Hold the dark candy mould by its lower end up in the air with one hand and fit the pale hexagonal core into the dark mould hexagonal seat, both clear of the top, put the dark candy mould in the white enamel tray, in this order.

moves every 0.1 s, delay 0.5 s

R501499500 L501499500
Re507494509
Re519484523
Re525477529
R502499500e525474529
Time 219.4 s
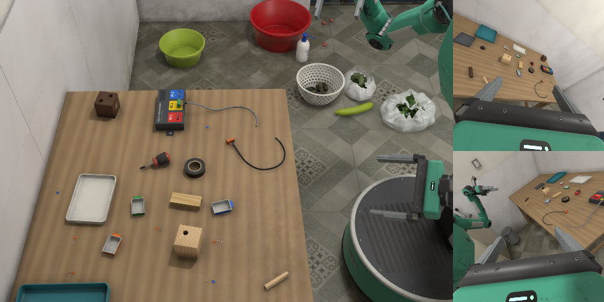C550 R579719563472537411412527539110e642779623 L577715406414536535521463590110e663777366

Re523472528
Re522471526
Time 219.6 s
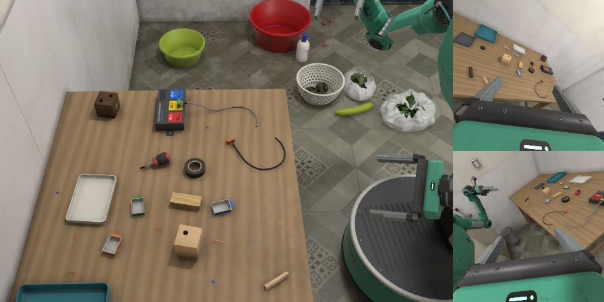C550 R579719563472537411412527539110e642779623 L577715406414536535521463590110e662777366

Re521470523
Re519469521
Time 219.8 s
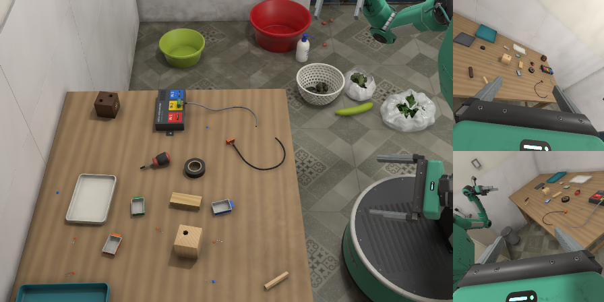C550 R579719563472537411412527539110e646776628 L577715406414536535521463590110e662777366

Re517469519
R501499499e511477513
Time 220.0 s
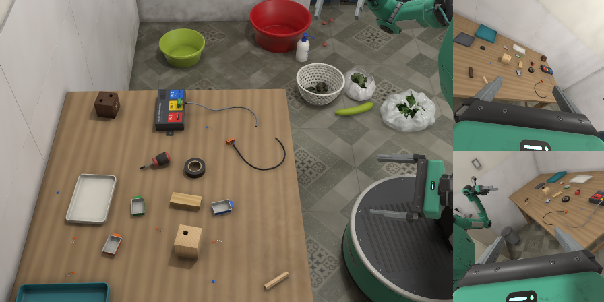C550 R579719563472537411412527539110e651770634 L578715406414536535521463590110e663777366

Re505489505
hold
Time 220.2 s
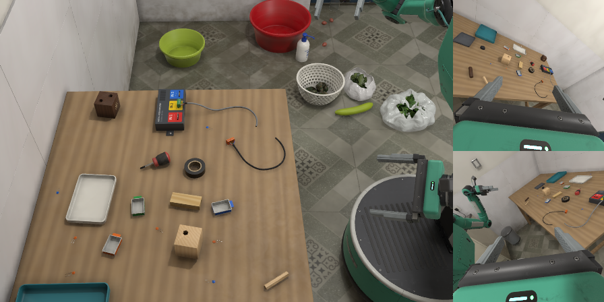C550 R579719563472537411412527539110e656763640 L577715406414536535521463590110e662777366

hold
hold
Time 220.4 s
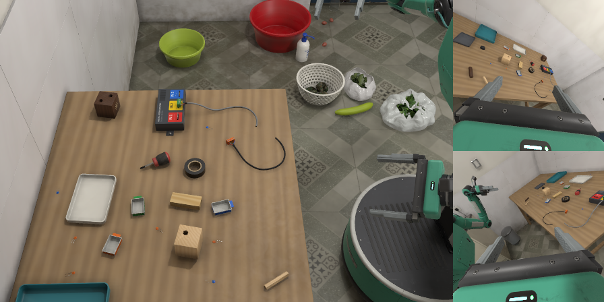C550 R579719563472537412412527539110e661756645 L577715406414536535521463590110e662777366

hold
B503499503
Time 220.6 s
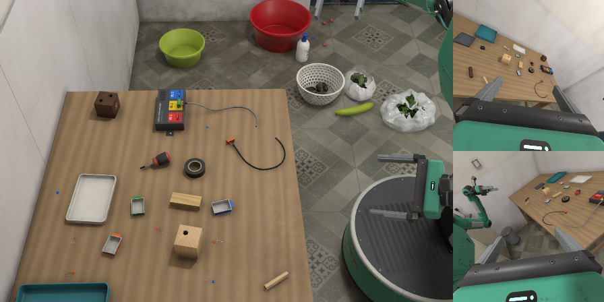C550 R579719563472537412412527539110e663751648 L577715406414536535521463590110e662777366

B512496513
B524493526
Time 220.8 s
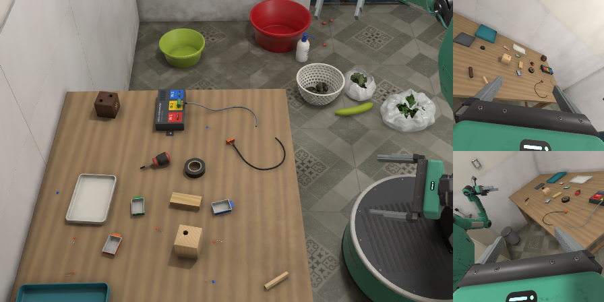C550 R579719563471537412412527539110e664750648 L577715406414536535521463590110e663777366

B536490539
R497501500 B546488549
B553486557
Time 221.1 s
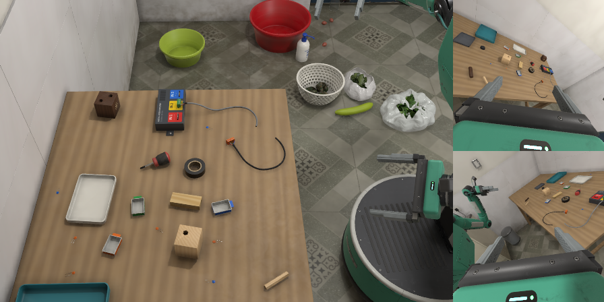C550 R579719563471537412412527539110e664750648 L577715406414536535521463590110e663777366

B557485562
B559485563
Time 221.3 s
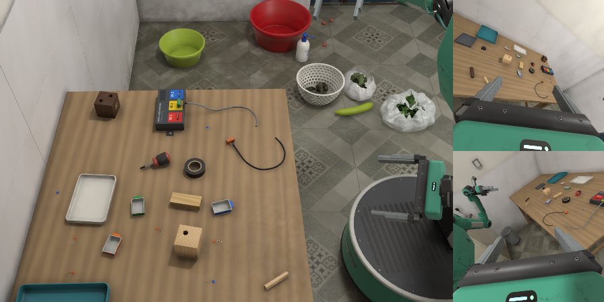C550 R577719561473537411411527538110e659750648 L578714405413536533520463591110e663777366

B557486561
B553487557
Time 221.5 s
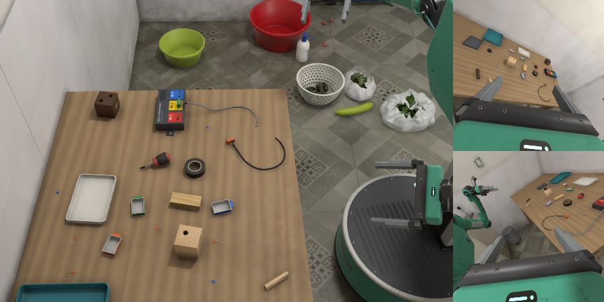C550 R565719556478537410409527533110e642750647 L575715400411536528514463592110e662777366

B546488550
B536490539
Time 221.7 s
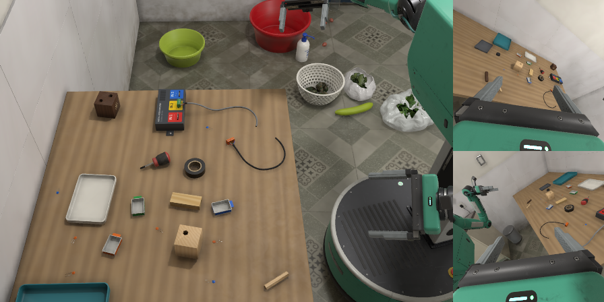C550 R548719546486537408407527525110e617750644 L572715392409536520506463593110e662777366

B524493527
B512497513
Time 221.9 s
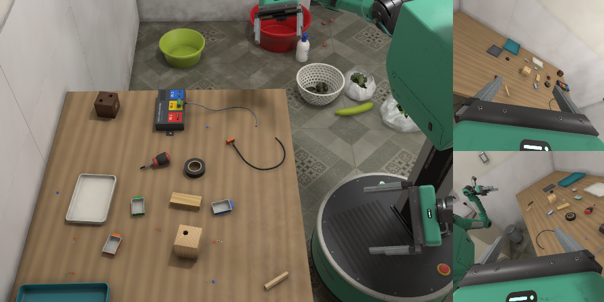C550 R530719534495537407405527515110e590750638 L569715382408536511497463593110e662777365

hold
hold
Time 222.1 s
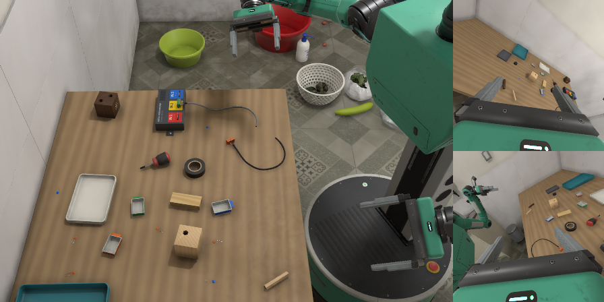C550 R515720521504537407404527507110e566750630 L567715373407536503489463592110e662777365

hold
hold
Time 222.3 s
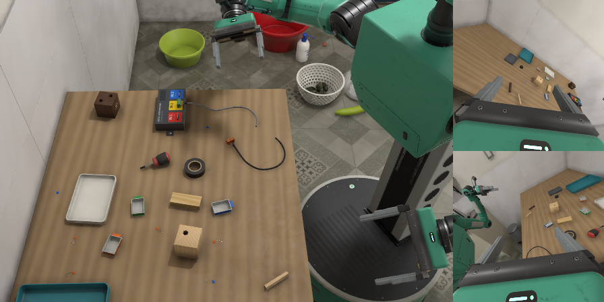C550 R505720510510537408404527501110e549750623 L567715366407537497483463591110e662777364

hold
hold
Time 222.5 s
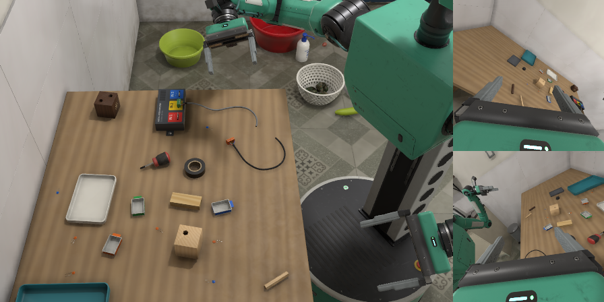C550 R502720507512537408404527498110e543751620 L567715364407536495481463591110e662777364

hold
R497502501500502500500 L500501501500500500493
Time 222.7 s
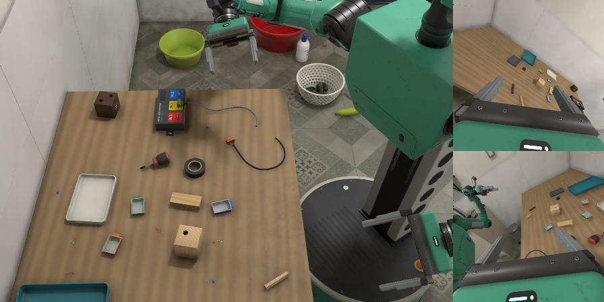C550 R503719507512537408404527498110e543751620 L568715364407536495481463591110e662777364

R491505502501505500500 L498504502500499499486
R484508504502509500500 L497508504499499498500
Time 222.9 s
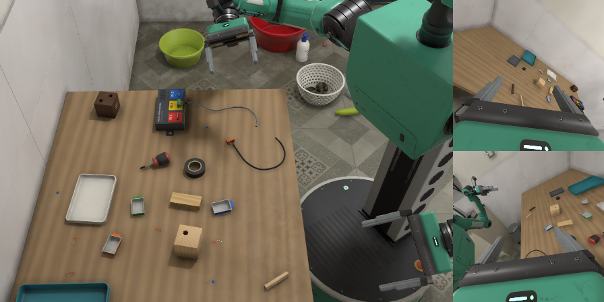C550 R503719507512537408404527498110e543750620 L568715364407536495481463591110e662777364

R477512506503512501496 L496510505499499498493
R471516508503515501500 L494514507499498497500
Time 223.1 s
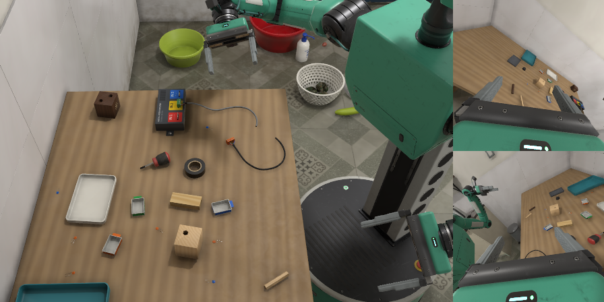C550 R503719507512537408404527498110e543750620 L567715364407536495481463591110e662777364

R467518509503517501500 L492517508498497496493
R466518510504518501500 L490521510498497495500
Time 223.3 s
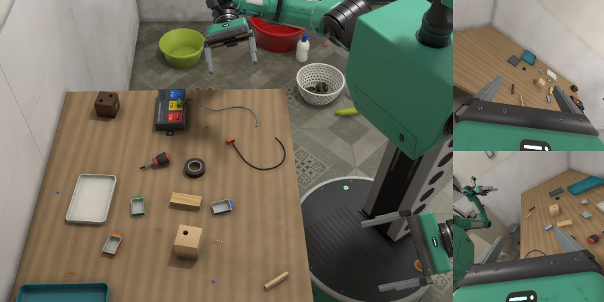C550 R502720507511537408404527500110e543751620 L567715364407536495481463591103e662777364

R465518510504519501500 L489523511498497494493
R465519510504519501500 L488525511498497494500
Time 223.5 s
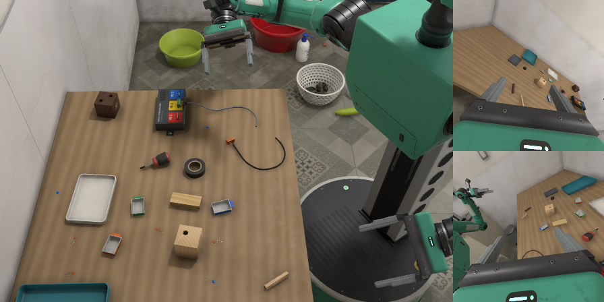C550 R498722508505538408404527506110e544751620 L566717365408538494479464591096e662778364

R466519510504518501497 L487525511498497494493
R466519511504518501500 L487525511497497494500
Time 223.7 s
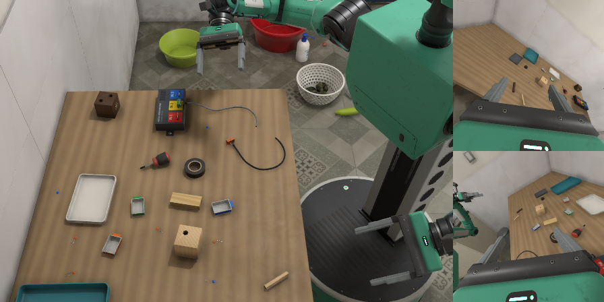C550 R492725509494540409405526518106e546751621 L565720367409540493477465591089e662778365

R466519511504519501500 L488525512497496494493
R466518511504519501500e491487502 L489525513498496494500
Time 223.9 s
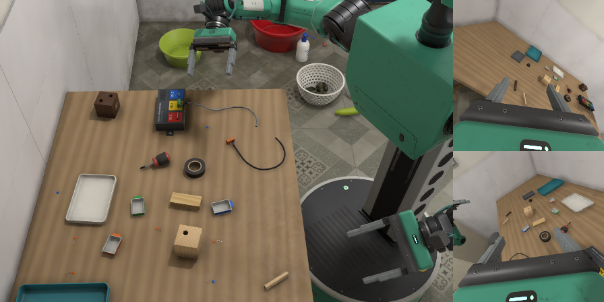C550 R484730511482543411408525531106e548751622 L562725369410543490474467591082e662779366

R466517511504519501497e488488500 L490525513498496494493
R467518512505519501500 L489525513498496495500
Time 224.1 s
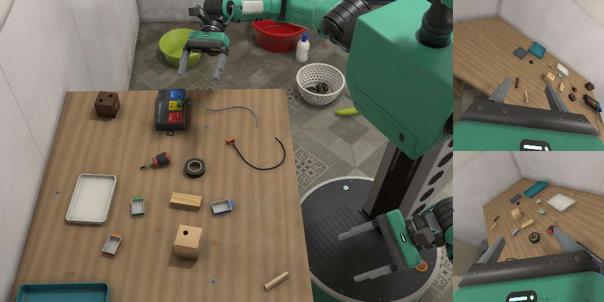C550 R476734514469545416414524545106e548750622 L559731371413547487470470591075e661780367

R467518512504519501500 L489525512497497494493
R467518512504519501500 L488525512498497494500
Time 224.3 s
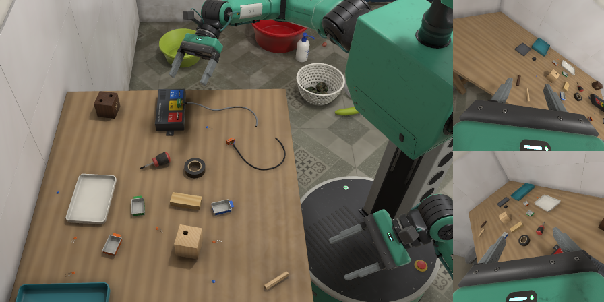C550 R470738515461547421419522554103e548749623 L557735373415550484467473591068e659781368

R467517512504518501500 L488525512498497494493
R467518512504518501500 L488525512498497494500e487501501
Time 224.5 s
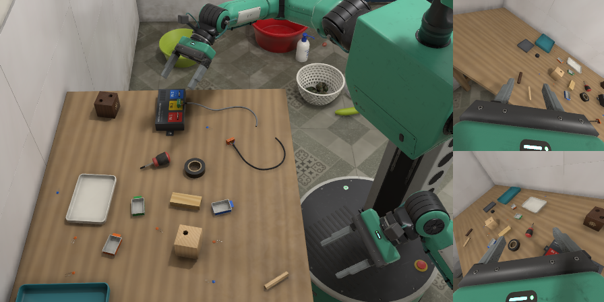C550 R460743518447549431429519568103e546746623 L553742377419555480462477590061e656782369

R468518513504519501496 L488524513498497494496e492476470
R468517513504519501500 L488524513498497494500e491452447
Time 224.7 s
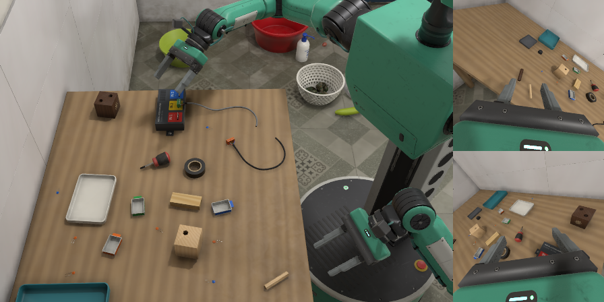C550 R452747521438551441440517578100e543745623 L551748379422557476459480589054e654784371

R469517512504519501500 L490524511498497495500e484447450
R469518512504519501500 L491522509499497495500e480457465
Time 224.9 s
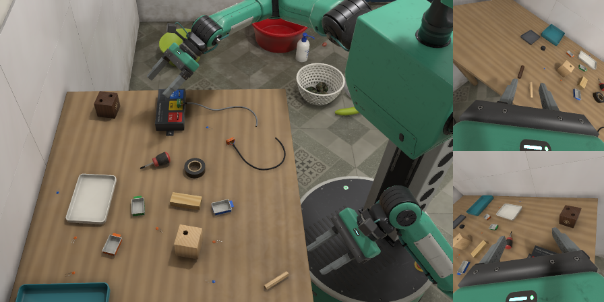C550 R444752524430552452451514586100e540745621 L548754382425561473456484588047e651786373

R470517510504518500500e477509475 L493518508499498495500e479468478
R476513506503514500500e470472493 L495513506499498496500e483480488
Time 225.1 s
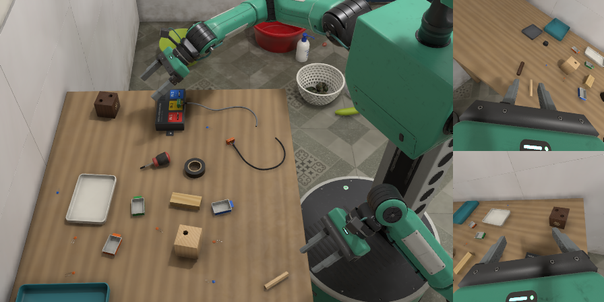C550 R437756526424553463464511592100e536747618 L545760385429564470453488587040e648786374

R482509505503511501500e468450504 L497510504e488489495
R487507509502509501500e473452502 L498507504500499498500e490493497
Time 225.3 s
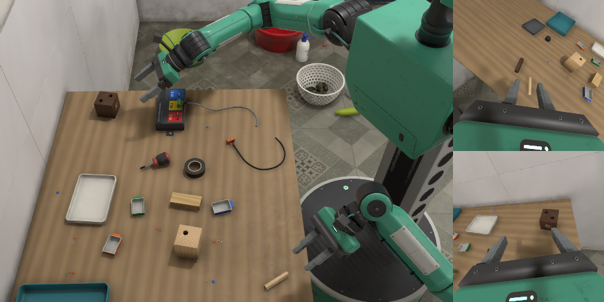C550 R429760529419554477477508597096e532751613 L541765388433566467450492586036e646776363

R490506509501507500500e481468498 L499505503e491495498
R494504506501505499500e487482496 L499503502500500499500e494496499
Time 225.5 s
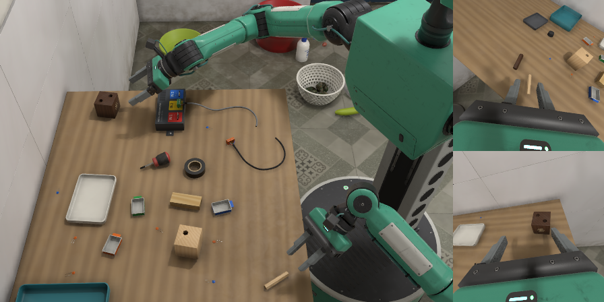C550 R422765532416554490492505600096e528757606 L539771390436568464447496585036e641767355

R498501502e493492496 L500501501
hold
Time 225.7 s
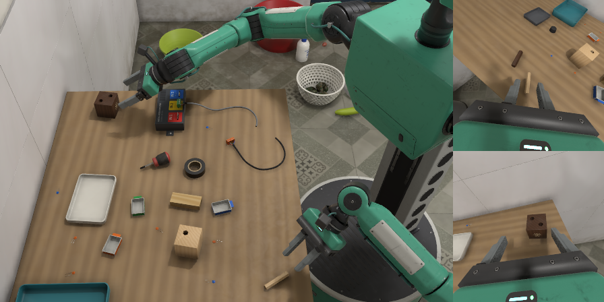C550 R416768533416554501503503600096e522751604 L538774391439569462446498584036e637762352

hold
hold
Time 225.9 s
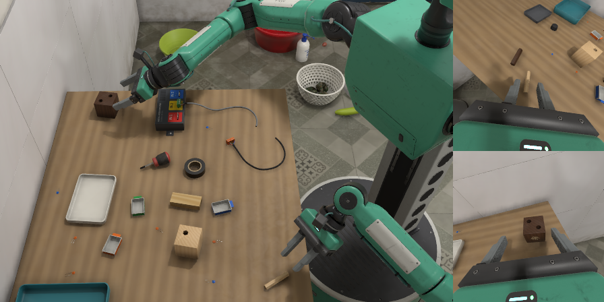C550 R412770535415553508510501599096e516740605 L537776392440570461445499583036e635761351

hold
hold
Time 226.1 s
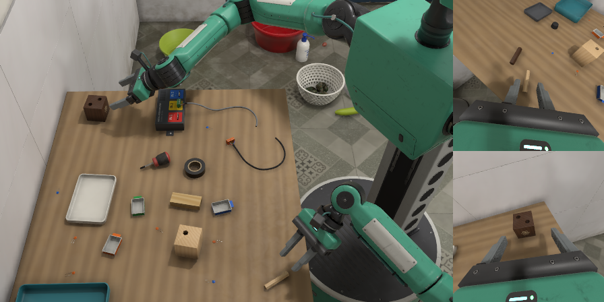C550 R411771536416553512514500599096e513736604 L536777392441570461445500583036e634760351

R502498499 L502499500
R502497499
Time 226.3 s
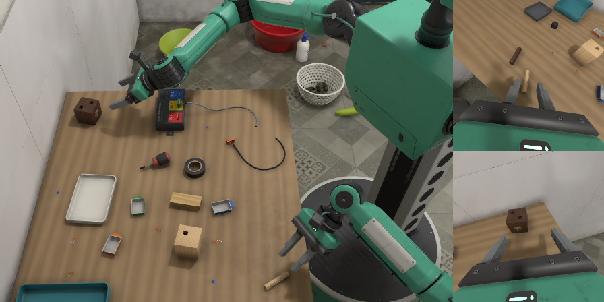C550 R410771537416553512515500599096e513735604 L536777393441571461445500583036e633760351

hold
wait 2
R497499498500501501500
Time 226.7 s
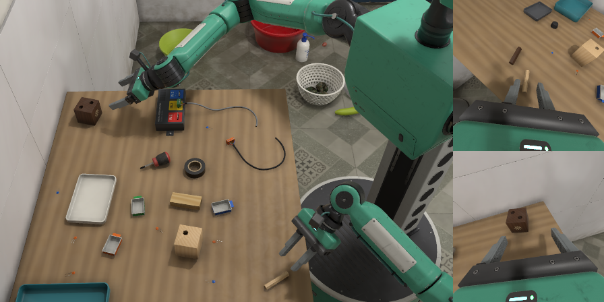C550 R410771536416553512515500599096e513735604 L536777393441571461445500584036e633760351

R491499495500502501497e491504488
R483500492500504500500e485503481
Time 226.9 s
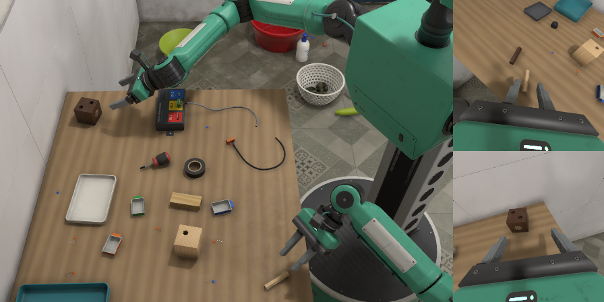C550 R411771536416553512515500599096e513735604 L537777393441571461445500584036e634760351

R477501489500505500493e480502474 L501500499500500500496
R473505489500505500500e479501471 L500503498e500497498
R471510491500505500500e480500470 L499508497500500500497e501492495
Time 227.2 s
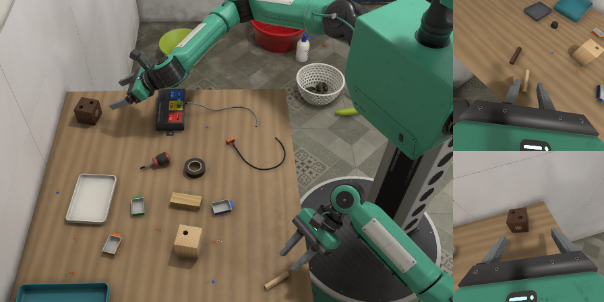C550 R411771536416553512515500599096e513735604 L537777393441571461445500583036e634760351

R474517494500504500500e483500473 L497514496e499485491
R479522497e487500478 L496520496e497479488
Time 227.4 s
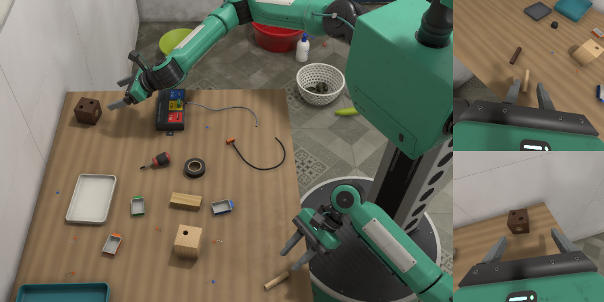C550 R408771535416553514516500599095e511736602 L537777393441571461445500583036e634760351

R485524501500501500500e491500484 L496521496e494476488
R489523503500500500497e493500487 L497520496e492474488
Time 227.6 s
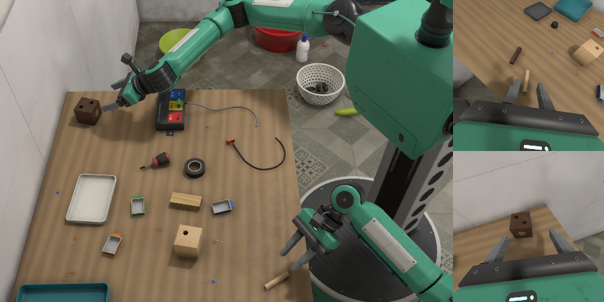C550 R403772533417553517520500598088e507736597 L537777393441571461445500583034e634760351

R493518503e495501491 L498515498e492478491
R496511502e497501493 L500510499e493484494
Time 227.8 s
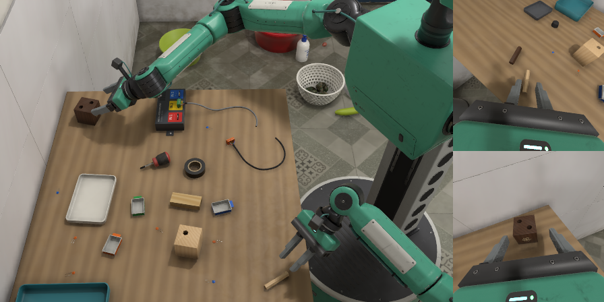C550 R396774531418553520524500597088e503736590 L536778392441571461445500583031e634758350

R499506501e497501494 L501506500e495490496
R500503500e498501495 L501502500e497494498
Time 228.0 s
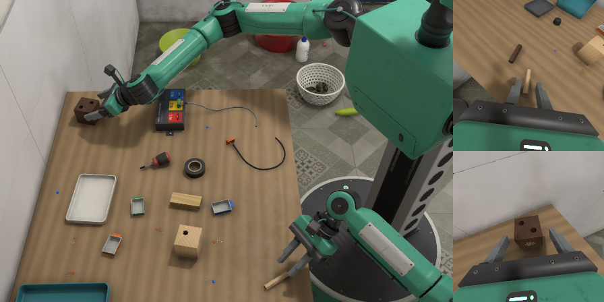C550 R391779530418553522526500597088e500736585 L535783391441570461445500583031e633753347

R500501500 L501500500e498497499
R501500500
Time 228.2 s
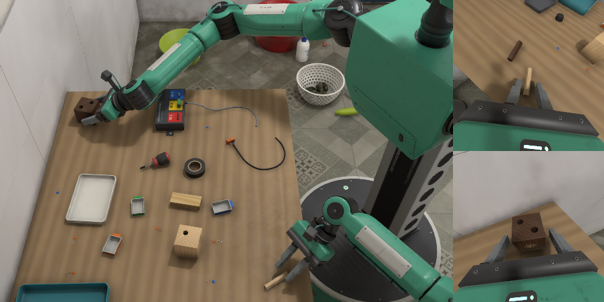C550 R388785531418553522526500597085e498736583 L534788390441570461445500583031e631748345

hold
R502498500500500500460 L501499500500500500469
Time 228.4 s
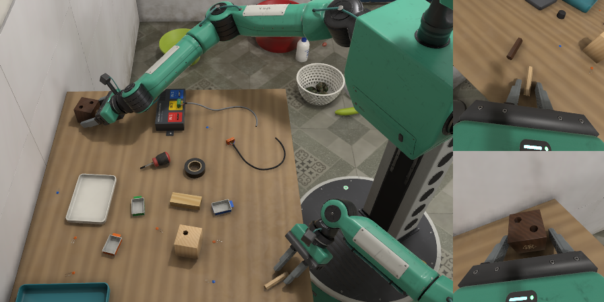C550 R386788531418553522526500597085e498736582 L534790390441570461445500583031e629744344

R501498500500500500460
R501498500500500500460
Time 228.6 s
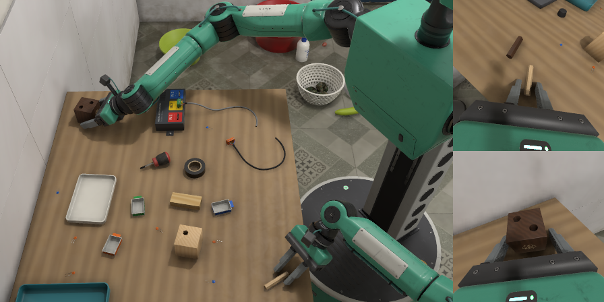C550 R386789531418553522526500597085e497736581 L534791390441570461445500583031e629743343

R501498499500500500460
R501498500500500500490
